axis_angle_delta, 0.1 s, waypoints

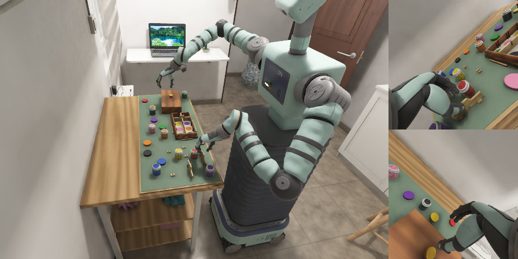R 508 -404 146, 1 1 -100, 100 -9 1, 50, tips 12 8 105, 20 71 105, 5 71 105. L 395 80 73, 8 -10 -99, -100 0 -8, 21, tips 13 -23 105, 20 -56 106, 5 -56 105. Base. Camera 617 729 695, -20 -77 -60, -98 21 6

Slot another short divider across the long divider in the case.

right position: 1.2 -3.0 0.0; rotation: -0.03 0.04 -1.00 13.4; gripper: 5.0; thumb: 0.0 0.0 -0.1; index: 0.0 0.0 0.0; middle: 0.0 -0.1 0.0
left position: 0.1 0.0 0.0; rotation: 0.14 0.99 -0.07 0.4; gripper: 2.1; thumb: 0.0 0.1 0.0; index: 0.0 0.0 0.0; middle: 0.0 0.1 0.0
base: 0.1 0.1 0.0
